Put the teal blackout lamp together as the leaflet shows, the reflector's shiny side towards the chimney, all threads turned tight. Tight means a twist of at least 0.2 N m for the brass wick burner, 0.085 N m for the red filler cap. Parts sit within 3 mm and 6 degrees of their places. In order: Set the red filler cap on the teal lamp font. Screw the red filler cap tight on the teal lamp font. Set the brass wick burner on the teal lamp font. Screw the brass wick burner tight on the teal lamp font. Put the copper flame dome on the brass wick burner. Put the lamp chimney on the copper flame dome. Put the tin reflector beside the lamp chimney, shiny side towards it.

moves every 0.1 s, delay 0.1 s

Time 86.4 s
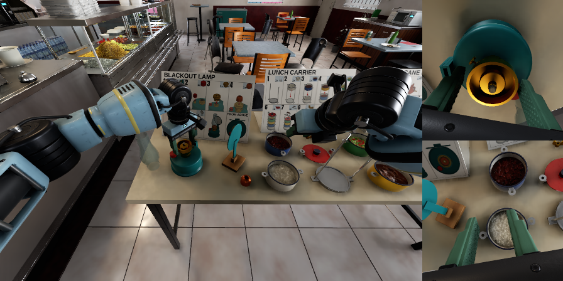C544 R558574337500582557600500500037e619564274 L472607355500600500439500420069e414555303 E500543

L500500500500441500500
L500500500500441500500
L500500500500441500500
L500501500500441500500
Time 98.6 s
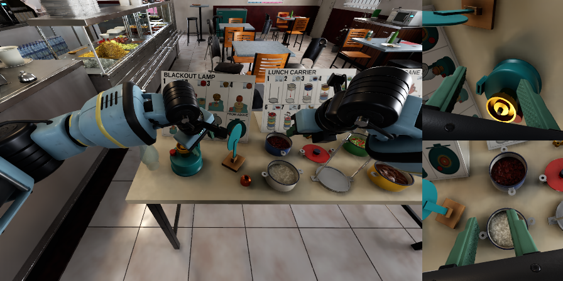C544 R558574337500582557600500500037e619564274 L492593342519591536443541429066e408555301 E500543

L524512485493462477497e513530497
L524516485491463477497
L526520484489463477500
L528523484488464477500
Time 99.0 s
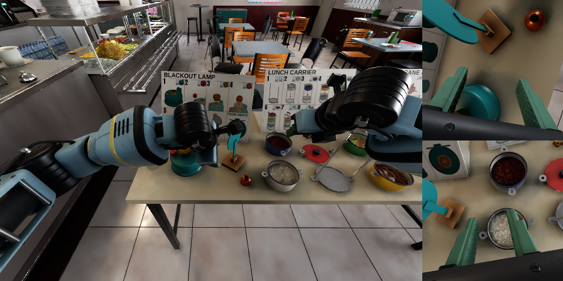C544 R558574337500582557600500500037e619564274 L503598336528587540506541409063e413568300 E500543

L530525484488467477500
L528525485489473479500
L525523488492479482500
L518518492495487487500
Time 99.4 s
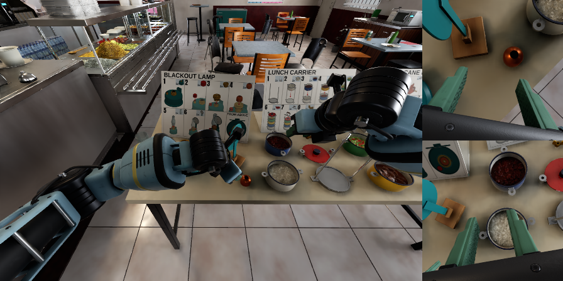C544 R558574337500582557600500500037e619564274 L515608329537584540558513420063e421584295 E500543

L512512497498494493500
L506506499499498497500
hold
hold
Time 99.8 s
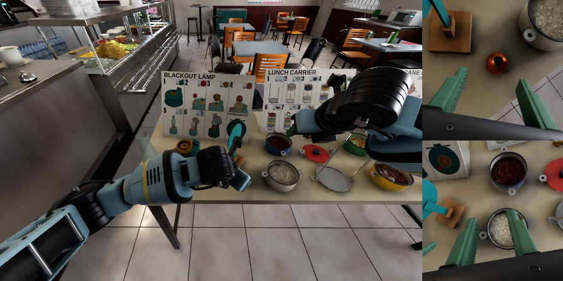C544 R558574337500582557600500500037e619564274 L521613327543581541569500428063e424591291 E500543

hold
L507507504
L515515508
L517520510
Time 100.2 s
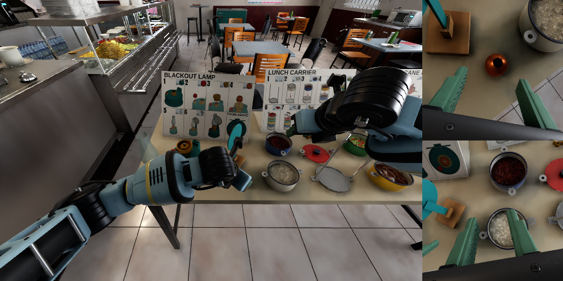C544 R558574337500582557600500500037e619564274 L523616328543581541569500428063e425591291 E500543

L515519510
L511518509
L508515507
L506510505
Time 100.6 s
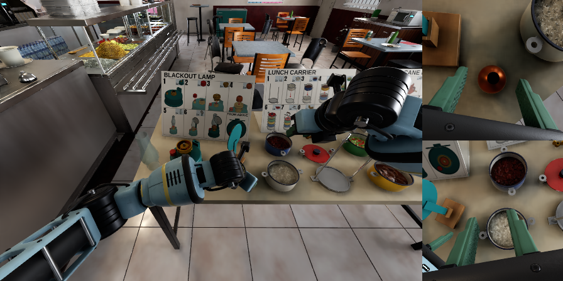C544 R558574337500582557600500500037e619564274 L529624332543581541569500428063e431593290 E500543

L504506504500500500460
L501503502500500500460
L500501501500500500460
L500500500500500500460
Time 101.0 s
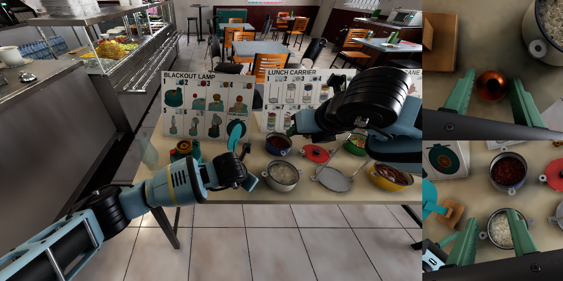C544 R558574337500582557600500500037e619564274 L530626333543581541569500428038e433594290 E500543

L500500500500500500490
L500500500500500500490
L500500500500500500490
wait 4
L500489500
L499478500
L491475502500498500500
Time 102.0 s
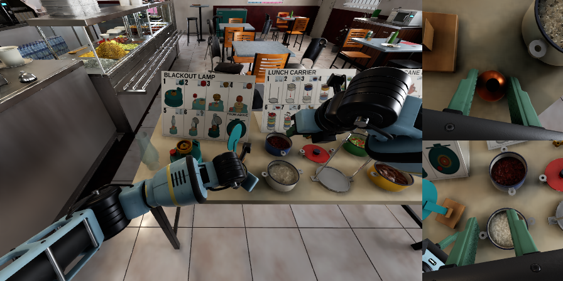C544 R558574337500582557600500500037e619564274 L530624333543581541569500428037e433593290 E500543

L481477504500496500500
L467471508500493500500
L456464511500490500500
L450461514500487500500
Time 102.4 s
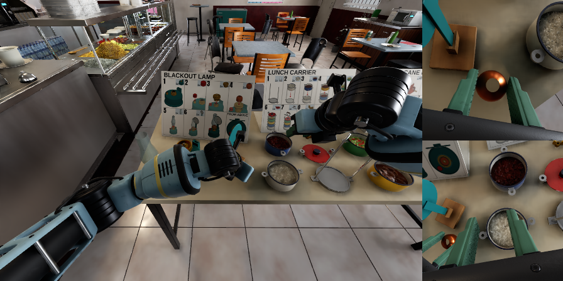C544 R558574337500582557600500500037e619564274 L522613335540581543573500432037e427589292 E500543

L448460517500485500500
L446463520500484500500
L444468524500483501500
L443477527499483501500
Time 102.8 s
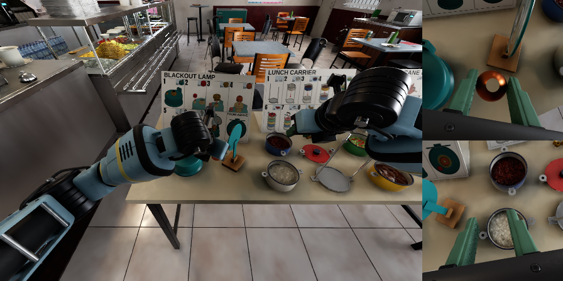C544 R558574337500582557600500500037e619564274 L500596343531580551586500449037e414583294 E500543

L445487528500485500500
L453499525500488500500
L465508519500492500500
L482513511
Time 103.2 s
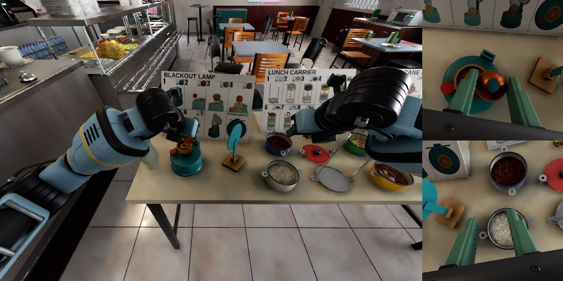C544 R558574337500582557600500500037e619564274 L477590354518581556595500469037e403578293 E500543

L493515504
L499510500
hold
hold
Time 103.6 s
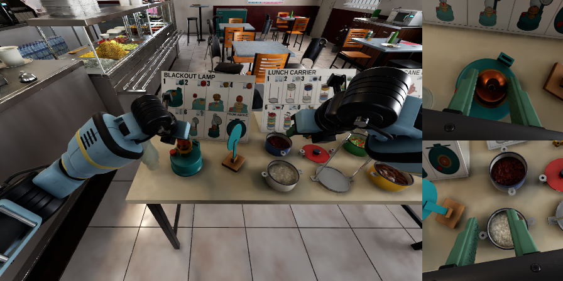C544 R558574337500582557600500500037e619564274 L472595357517581556596500472037e400580290 E500543

L502502499
L504505499
L503508499
L501510499
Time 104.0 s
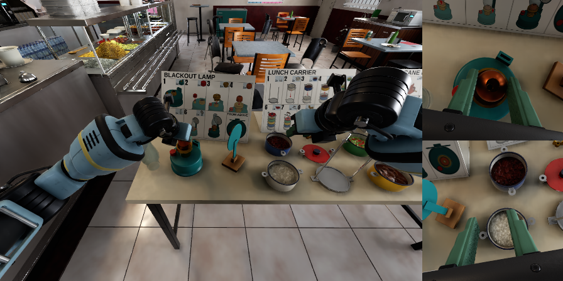C544 R558574337500582557600500500037e619564274 L473597357517581557596500472037e400581290 E500543

L499509500
L499506500
L500505500
L500505500
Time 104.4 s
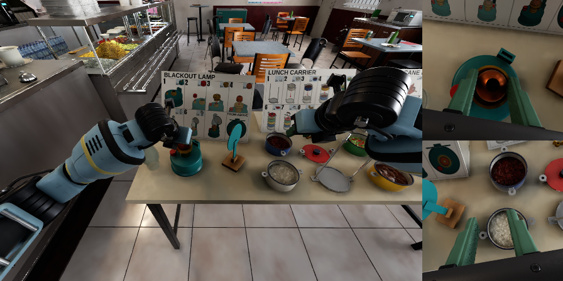C544 R558574337500582557600500500037e619564274 L472600357517581556596500472037e400583289 E500543

L500503500
hold
hold
L500502500
L500504500500500500514
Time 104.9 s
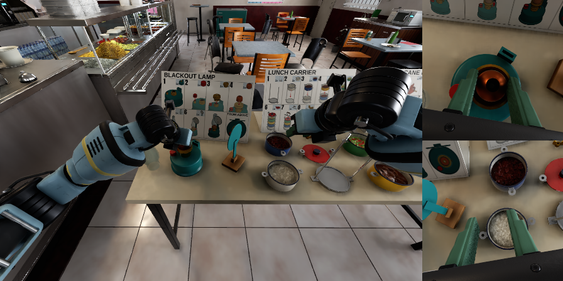C544 R558574337500582557600500500037e619564274 L472601357517581556596500472037e400583289 E500543

L500504500
hold
hold
hold
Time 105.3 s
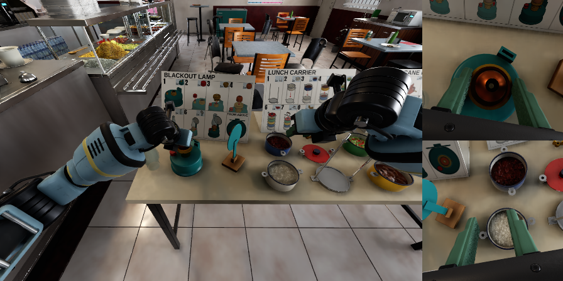C544 R558574337500582557600500500037e619564274 L473602357517581557596500472051e400584289 E500543

hold
L498494494
L496485488
L493477485500499500500
L487475484500498501508
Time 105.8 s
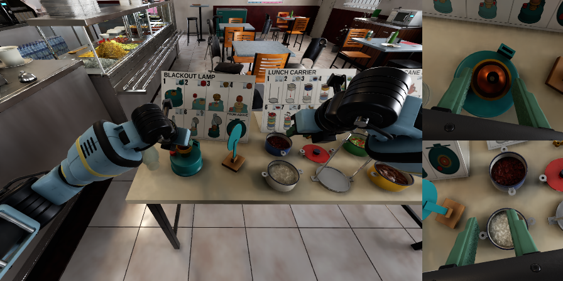C544 R558574337500582557600500500037e619564274 L471597353517581557596500472051e399583288 E500543

L475472483500497501500
L463470484500494500522
L454476488500491499500
L450484491499489499500
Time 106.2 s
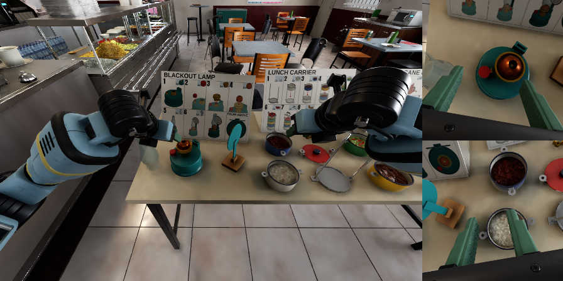C544 R558574337500582557600500500037e619564274 L459585346512580558598500479074e391578287 E500543

L453492494500491499500
L461498496501493500500
L474502498500496501500
L486503500
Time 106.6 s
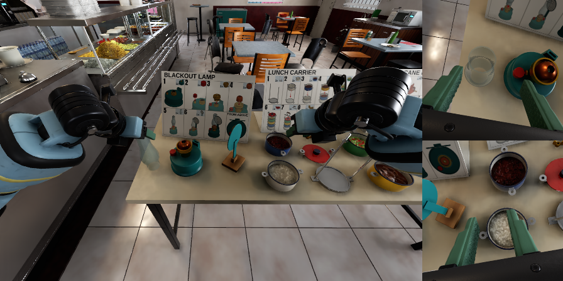C544 R558574337500582557600500500037e619564274 L441583344506580559600499491074e378575278 E500543

L494502501500499501500
L498501501
hold
hold
L500511508
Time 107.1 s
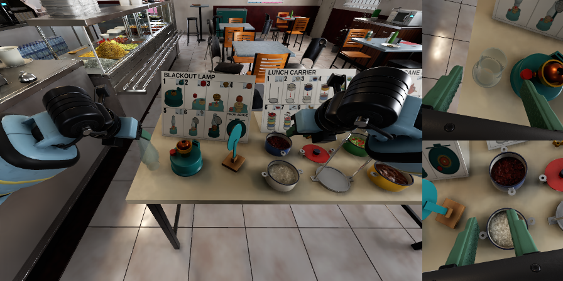C544 R558574337500582557600500500037e619564274 L437583344504580559600500493074e376575276 E500543

L500521516
L500526519
L500525519
L500523516
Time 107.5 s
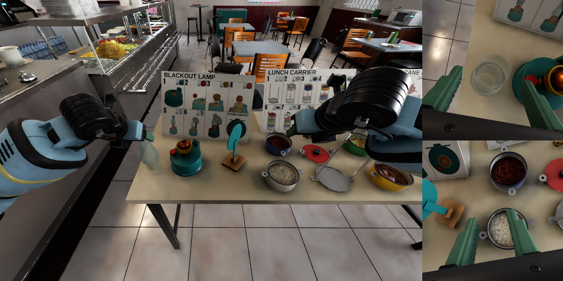C544 R558574337500582557600500500037e619564274 L437591350504580559600500493074e377578276 E500543

L501518513
L501513509
L500509506500500500492
L500504503
